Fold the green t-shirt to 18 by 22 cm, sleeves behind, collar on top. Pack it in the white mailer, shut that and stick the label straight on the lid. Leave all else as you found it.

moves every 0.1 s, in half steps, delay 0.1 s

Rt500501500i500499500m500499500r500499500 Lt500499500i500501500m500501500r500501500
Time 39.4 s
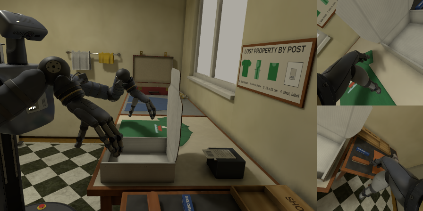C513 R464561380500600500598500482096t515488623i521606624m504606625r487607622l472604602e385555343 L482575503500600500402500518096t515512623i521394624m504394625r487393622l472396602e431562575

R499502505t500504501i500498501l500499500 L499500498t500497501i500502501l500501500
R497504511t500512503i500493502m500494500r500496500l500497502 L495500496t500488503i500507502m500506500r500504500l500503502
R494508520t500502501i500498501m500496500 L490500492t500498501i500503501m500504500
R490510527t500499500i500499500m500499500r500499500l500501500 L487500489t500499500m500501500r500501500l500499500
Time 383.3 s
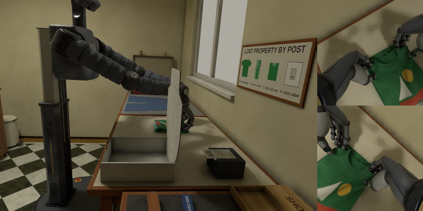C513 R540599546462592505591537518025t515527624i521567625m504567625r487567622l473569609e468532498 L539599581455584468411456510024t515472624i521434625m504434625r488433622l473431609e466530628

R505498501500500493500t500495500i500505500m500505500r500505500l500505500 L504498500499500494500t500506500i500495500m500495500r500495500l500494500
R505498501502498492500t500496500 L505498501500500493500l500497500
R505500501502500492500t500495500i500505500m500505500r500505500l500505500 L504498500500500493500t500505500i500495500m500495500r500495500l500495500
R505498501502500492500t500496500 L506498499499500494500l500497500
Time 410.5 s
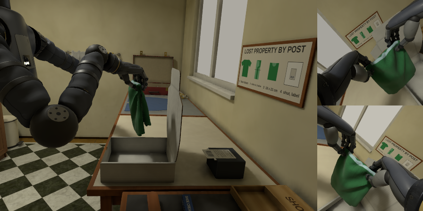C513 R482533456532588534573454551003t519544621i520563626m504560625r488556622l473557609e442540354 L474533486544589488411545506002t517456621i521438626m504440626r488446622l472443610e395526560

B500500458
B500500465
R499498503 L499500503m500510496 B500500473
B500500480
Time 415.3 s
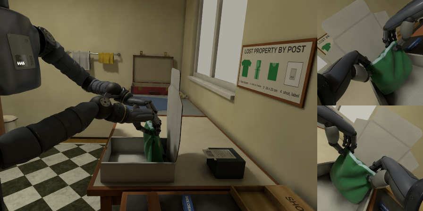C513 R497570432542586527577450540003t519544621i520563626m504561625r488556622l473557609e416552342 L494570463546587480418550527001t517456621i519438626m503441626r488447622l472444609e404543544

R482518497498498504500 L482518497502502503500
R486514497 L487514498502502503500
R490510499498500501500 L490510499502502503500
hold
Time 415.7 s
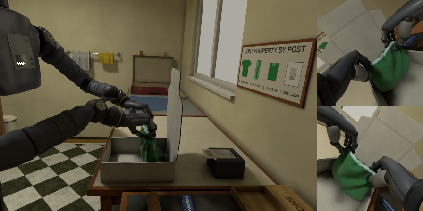C513 R493574432540588525578453541003t519544621i520563626m504561625r488556622l473557609e413553340 L490574462543588481417547530001t517456621i519438626m503441626r488447622l472444609e402544545

R498500501
hold
R500500500
L499500498
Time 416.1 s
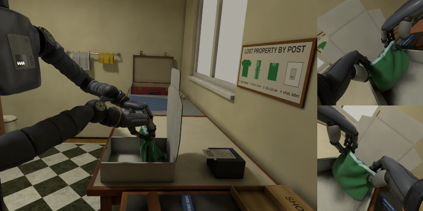C513 R493574432540588525578453542003t519544621i520563626m504561625r488556622l473557609e413553340 L490574462543588481417547530001t517456621i519438626m503441626r488447622l472444609e402544545

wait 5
R496502500499500503500 L497502499
R493506500 L493506500501500502500
R489510497497498502500 L487510498502502503500
R485514498498498504500 L485514498502502503500
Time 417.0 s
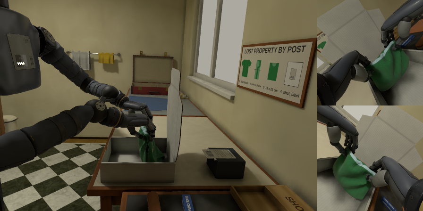C513 R492575432539589525578454542003t519544621i520563626m504561625r488556622l473557609e413553340 L489575462542589481416546530001t517456621i519438626m503441626r488447622l472444609e402544545

R481516500496498505500 L482516497503502505500
R478518499496498505500 L480518498503502505500e498498504
R480520498496498505500 L480520498503502505500e498498504
R480520498497498507500 L480520498503502505500e497500502
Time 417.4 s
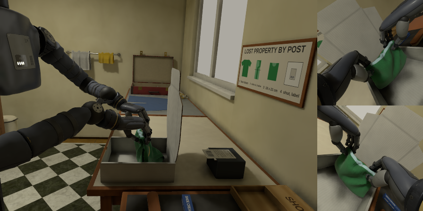C513 R488578431536590523579457544003t519544622i520563626m504561625r488556622l473557609e412553339 L485578461539590482416543532001t517456621i519438626m503441626r488447622l472444609e401544545

R480520498497498507500 L479520496504502507500
R478520499496498505500 L479520496504502507500
R478520499494498506500 L479520496503502505500
R480520498494498506500 L479520496503502505500
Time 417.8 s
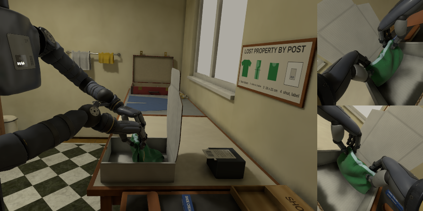C513 R483583431531593521580463547003t519544622i520563626m504561625r488556622l473557609e410554338 L480583461534593484414537535001t517456621i519438626m503441626r488447622l472444609e399545546

R480520498496498505500t500523488 L480520498504502507500
R480520498496498505500 L482520497504502507500
R480522498494498506500 L482520497503502505500
R480522498494498506500 L479522496503502505500
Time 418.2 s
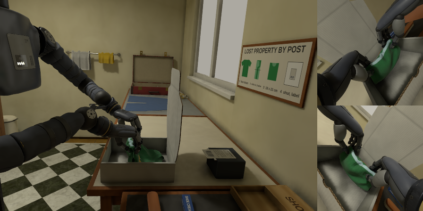C513 R479587430528594518581467549003t519544622i520563626m504561625r488556622l473557609e408554338 L476587460530594486413533537001t517456621i519438626m503441625r488447622l472444609e399545546

R483518499496500505500e500498496 L482520497503500505500
R486514499498500504500 L485516498503500505500
R490512499498498504500 L490512499502502503500
R493510500 L493508500502502503500
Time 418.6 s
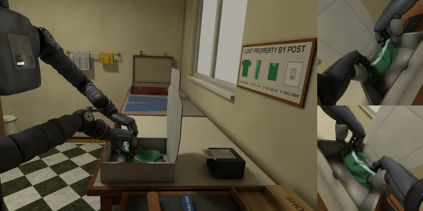C513 R475591430524596515581471551003t519544622i520563626m504560625r488556622l473557609e408554337 L472592460527596488412529538001t517456621i519438626m503441625r488447622l472444609e398547545

hold
R498500501
hold
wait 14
R497502499498500501500 L497502499
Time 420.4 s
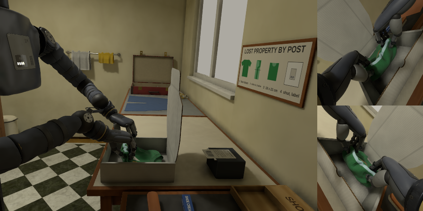C513 R474593430523596515581473552003t519544622i520563626m504560625r488556622l473557609e408554337 L471593460525596489412527539001t517456621i519438626m503441625r488447622l472444609e398546545

R496504498498498504500 L496504498502502503500
R495506499496496505500 L493506497503504505500
R493508500495496508500 L495506499504504507500
R490510499494496509500 L493508500503504510500
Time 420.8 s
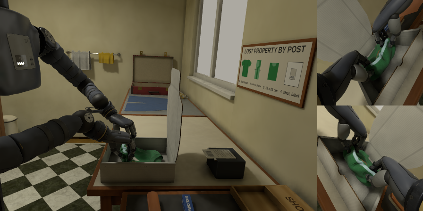C513 R473594430520597513581476554003t519544622i520563626m504560625r488556622l473557609e409553337 L470594459522597490412525541001t517456621i519438626m503441625r488447622l472444609e398546545

R492510498494496509500 L492510498504504511500
R493512500494496509500 L492512498506504510500
R494514501494496509500 L493512497505504509500
R496512500495496508500 L496512498502504508500
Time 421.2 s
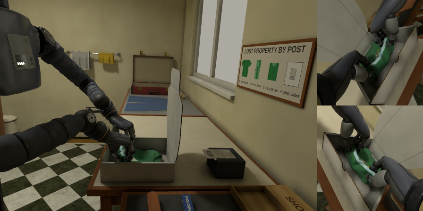C513 R471597430512599508580485557003t519544622i520563626m504560625r488556622l473557609e412552338 L468597459514599494412515545001t517456621i519438626m503441625r488447622l472444609e402545544

R496510500497498507500 L497512499502502508500
R497508499496500505500 L497508499
R498506501498500504500t500522489i500480493 L497506499502500503500t501480490i501518493m501508496
Rt500520490i500481493m500493497 Lt501484493i501516495m501507497
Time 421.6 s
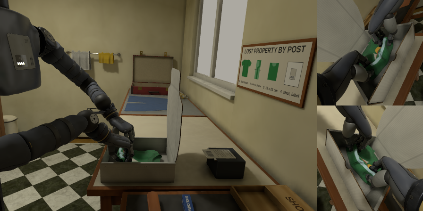C513 R470599429509599506580490558003t519544622i520563626m504560625r488556622l473557609e413552339 L467599459510599495412511546001t517456621i520438626m504441625r488447622l472444609e403545544

Rt500519491i500482494 Lt500486494i500515495m501506497
R500498500498500501500t499513495i500486496m500494498r500501500l500501500 L500498500501500502500t499491497i499512496m500504498r500498500l500499500
Rt497498500i501494498m500499499r500505500l499505500 Lt498503500i499504498m500500499r500494500l500494500
R500498500t496489502i501500499m500502500r500507500l500507500 Lt497511502i500499499m500496500r500492500l500492500
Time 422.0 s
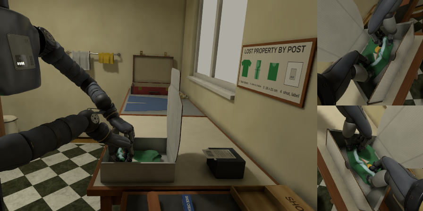C513 R470599430508600505580491559005t519542623i520562626m504560625r488557622l473559609e413552339 L467599459509600496412510546003t517458622i521439626m504441625r488444622l472442610e403545544

Rt496489502l500506500 Lt497511502r500493500
R500498500498500501500t497487501i500505500m500506500r500506500l500506500 L500498500501500502500t498513502i500494500m500493500r500492500l500493500
Rm500504500 Lt499507501i500496501m500496500r500495500
Rt500494500i500505500m500505500r500506500l500506500 Lt500506500i500495500m500495500r500494500l500494500
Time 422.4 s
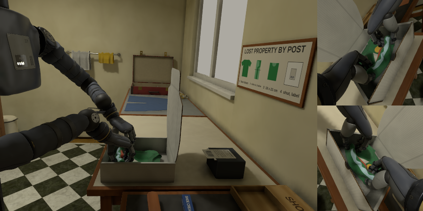C513 R470598430507600505581491559021t515528624i521564625m504565625r488564622l472566609e414552339 L467598459508600496412509546021t515471625i521436625m504435625r488436622l472434610e404544544

R499500498499500503500i500504500m500503500 L500500500501500502500t500502500
R499498498t501497500i500505500m500505500r500505500l500506500 Lt500504500i500495500m500495500r500495500l500494500e508492502
Rt500497500r500504500 L500498500i500497500m500497500r500497500l500497500
Rt500495500i500505500m500505500r500505500l500505500 Lt500505500i500495500m500495500r500495500l500495500
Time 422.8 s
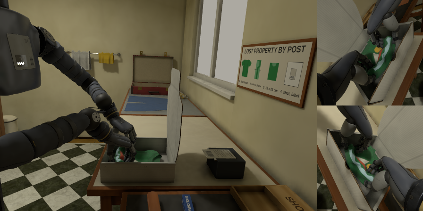C513 R470598429506600504581493559032t515523624i521571625m504571625r488571622l472573609e414551339 L467598459507600497411508546032t514476625i521430625m504430625r488429622l472427610e405543544

L497498499501500502500i500496500
R500498500498500501500
L500500500
hold
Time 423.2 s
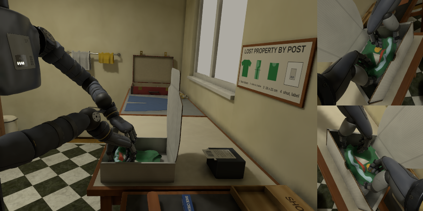C513 R470598429506600504581493559039t515519624i521574625m504574625r488575622l472576609e414551339 L467598459507600497411507546039t514480625i521426625m504426625r488426622l472424610e405543544

hold
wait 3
R500492500 L500492500
R500482500 L500482500
R500472500502502499500 L500470500
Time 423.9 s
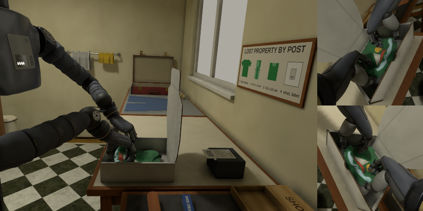C513 R470597429506600504581493559039t515519624i521574625m504574625r488575622l472576609e415551339 L467597459507600497411507546039t514480625i521426625m504426625r488426622l472424610e405543544

R500464500 L500462500498498501500
R502458499 L500456500
R503454498 L504454502500500500500
R506454491500498500500 L507454512500504500500
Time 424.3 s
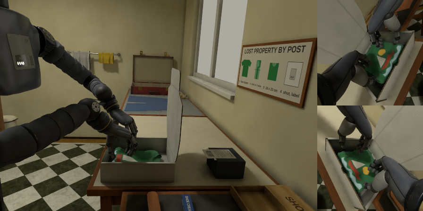C513 R470589429506600504581492558039t515519624i521574625m504574625r488575622l472576609e416550338 L467588459506600496411507545039t514480625i521426625m504426625r488426622l472424610e407541545

R511456479501496502500 L509456523500504500500
R515458470500492500500 L510458532500506500500
R516462465500492500500 L511464538500508500500
R519468463500492500500 L513468541500510500500
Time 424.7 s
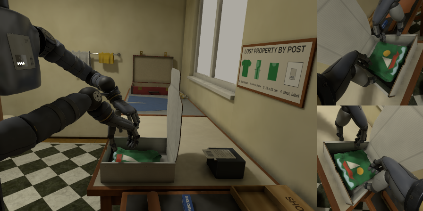C513 R473578423506600505578492562039t515519624i521574625m504574625r488575622l472576609e419543332 L469578466506600496413507549039t514480625i521426625m504426625r488426622l472424610e407533551

R518474461500490500500 L513472541500510500500
R517478459500490500500 L512478544500510500500
R518480456502490499500e496462463 L512482544499510498500
R517486459502488499500 L511486542499510498500
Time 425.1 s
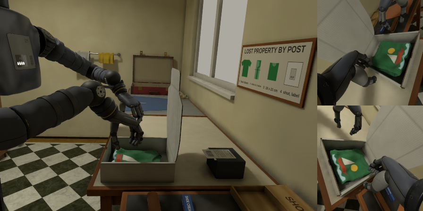C513 R476574416506600505574492567039t515519624i521574625m504574625r488575622l472576609e419537327 L472574474506600496417508555039t514480625i521426625m504426625r488426622l472424610e405527556

R515490463502490499500 L510488540499510498500
R511494472502492499500 L507492531500508500500
R508496481 L505496520500506500500
R504498488500498500500 L504500511
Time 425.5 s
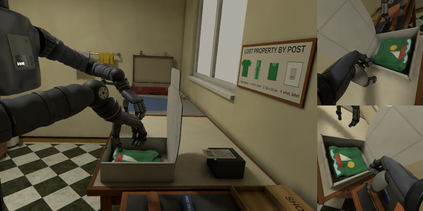C513 R479572408506600507569491572039t515519624i521574625m504574625r488575622l472576609e417531321 L474571481507600495421509560039t514480625i521426625m504426625r488426622l472424610e401521561

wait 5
L499500498
hold
hold
hold
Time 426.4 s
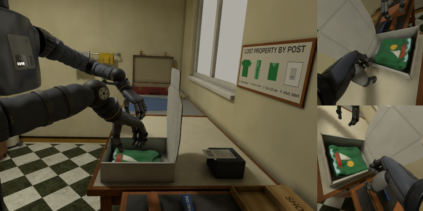C513 R480572407506600507569491572039t515519624i521574625m504574625r488575622l472576609e417530320 L474572482507600495421509561039t514480625i521426625m504426625r488426622l472424610e401520561

Rt500498500i500503500m500501500
Rt500486501i500518499m500510500r500504500l500501500
Rt500465497i500537493m500528498r500515500l499510499
Rt498456488i500544485m500545489r499536494l498528492
Rt499463485i500536484m500540486r500545486l497539482
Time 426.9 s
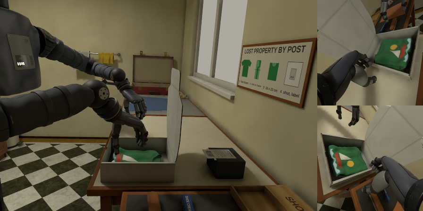C513 R480572408506600507569491572096t514487622i521610619m504602623r487593621l471589608e417530320 L474572482507600495421509561039t514480625i521426625m504426625r488426622l472424610e401520561

Rt499478486i500520488r500533487l497535477
Rt502489491m500513492r501516492l500519484
Rt501495495r500510494l500508491
Rt501498497
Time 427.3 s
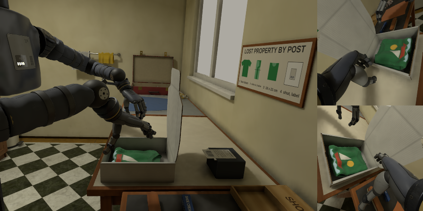C513 R480572408506600507569491572096t515465608i521630607m504628610r488625608l469623586e417530320 L474572482507600495421509561039t514480625i521426625m504426625r488426622l472424610e401520561

R500500504500498500500l500502498
R503500510498494501500
R508500516498488501500
R511500526498482501500
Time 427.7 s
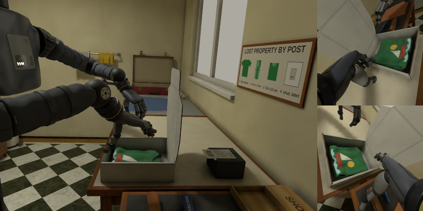C513 R481572410505600506565492575096t515464606i521630607m504630609r488631605l470624584e419530321 L474571482507600495421509561039t514480625i521426625m504426625r488426622l472424610e401520561

R512502532497478502500
R516502537497476502500
R517502539497474502500
R517502539497474502500
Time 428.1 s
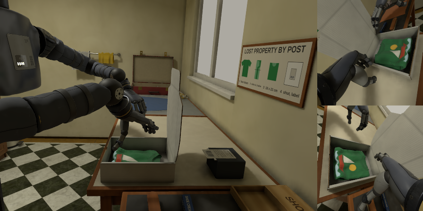C513 R483572416503600505553494585096t515464606i521630607m504630609r488631605l470624584e424531326 L474571482507600495421509561039t514480625i521426625m504426625r488426622l472424610e401520561

R517502539498474501500
R514504538498476501500
R514504538498476501500
R515506540497474499500
